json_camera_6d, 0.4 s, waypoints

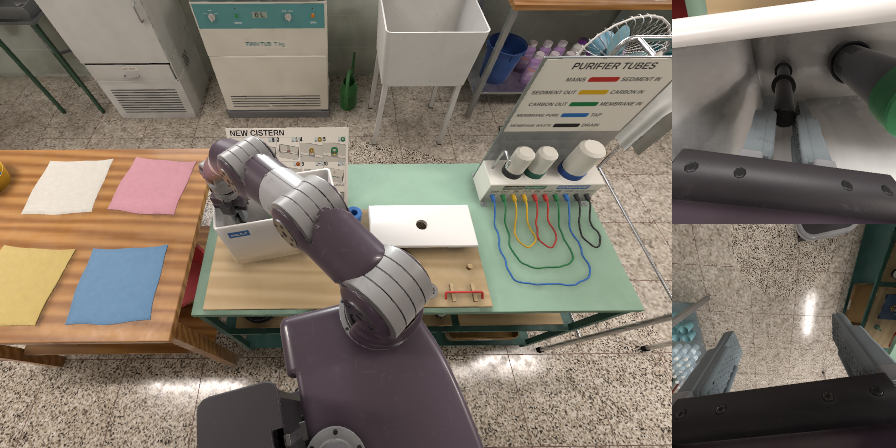R 418 516 330, 0 50 86, -24 -84 49, 94. L -299 -26 982, 0 50 87, 100 8 -5, 21. Base. Head 76 60. Camera 1031, 0 -50 -86
{"right": {"position": [0.418, 0.516, 0.330], "rotation": [-0.970, 0.211, -0.124, -0.244, -0.838, 0.488], "gripper": 0.094}, "left": {"position": [-0.299, -0.026, 0.982], "rotation": [0.098, -0.864, 0.493, 0.995, 0.083, -0.052], "gripper": 0.021}, "base": [0.000, 0.000, 0.000], "head": [1.324, 1.042]}

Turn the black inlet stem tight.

{"right": {"position": [0.418, 0.516, 0.330], "rotation": [-0.970, 0.210, -0.125, -0.244, -0.838, 0.488], "gripper": 0.094}, "left": {"position": [-0.299, -0.026, 0.982], "rotation": [0.841, -0.472, 0.264, 0.541, 0.731, -0.415], "gripper": 0.000}, "base": [0.000, 0.000, -0.001], "head": [1.324, 1.042]}
